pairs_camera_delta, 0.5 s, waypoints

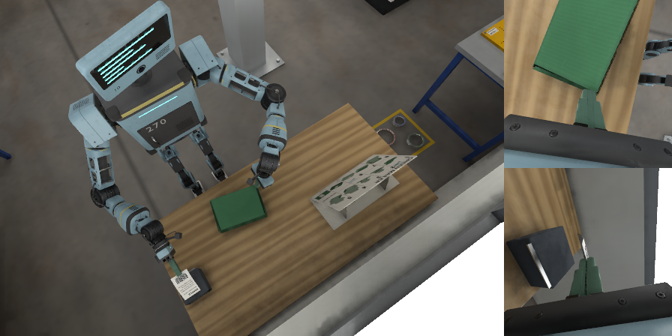R -307 438 1208, 53 85 -1, 12 -8 -99, 0. L 25 78 1345, -20 49 85, -50 -79 35, 0. Base. Camera 1435, -7 -37 -93

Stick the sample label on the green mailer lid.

R: position x=+40 y=-98 z=+18 rotation rx=+0.5 ry=+0.0 rz=+0.4 | L: position x=+0 y=+0 z=+0 rotation rx=+0.0 ry=+0.0 rz=-0.1 | base forward=+1 left=+0 turn_left=+0.0
